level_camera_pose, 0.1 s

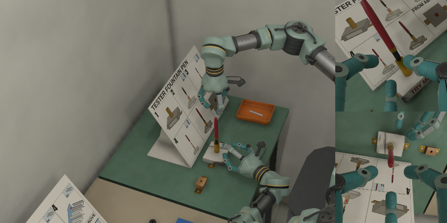R 70 1089 1244, 0 100 -1, -72 -1 -69, 43, tips 0 -30 146, 25 15 146, -25 15 146. L 110 1251 1183, -61 1 79, 79 0 61, 41, tips 0 28 147, 24 -14 146, -25 -15 147. Base. Camera 2166, -6 66 75, 100 9 0
R518772561500600499428499431043t500500500i500500500m500500500 L528813546439501579579500561041t500500500i500500500m500500500 B500500500

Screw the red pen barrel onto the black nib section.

R518769561500600499428499431043 L529812544439500579579500561041m499500500
